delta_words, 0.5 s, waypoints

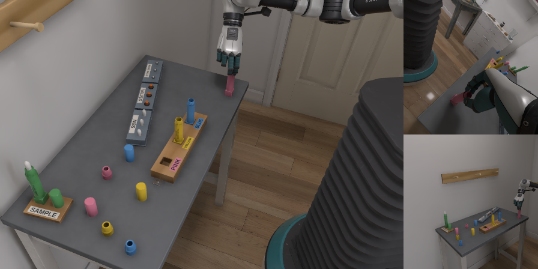R 138 727 1033, 0 100 0, -9 0 -100, 13, tips 15 31 125, 24 59 126, 7 60 126, -10 40 65, -21 39 59. Base. Camera 833, 4 71 71, 100 -5 0

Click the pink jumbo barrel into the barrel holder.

R up 23 close 13t501507498i500497499m499496498r500500495l500501495 B500500500
